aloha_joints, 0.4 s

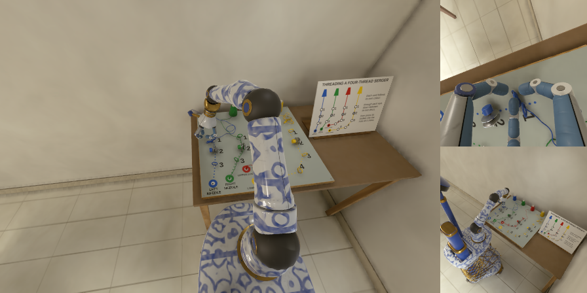R joints 3 48 21 76 1 58 61, 595 167 823, -6 28 -96, 64 -73 -25, 20, tips 0 -18 132, 16 9 133, -15 9 133. Torso joints 438. Base. Head -6 51. Camera 15 142 1456, 62 -7 -78, -11 -99 0
[0.048, 0.831, 0.372, 1.333, 0.018, 1.019, 1.072, 0.14, 0.000, -0.018, 0.132, 0.016, 0.009, 0.133, -0.015, 0.009, 0.133, 0.438, 0.000, 0.000, 0.000, -0.113, 0.897]

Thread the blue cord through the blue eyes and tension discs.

[0.082, 0.853, 0.358, 1.321, 0.146, 1.032, 1.237, 0.14, 0.000, -0.018, 0.132, 0.016, 0.009, 0.133, -0.016, 0.009, 0.133, 0.438, 0.000, 0.000, 0.000, -0.111, 0.897]
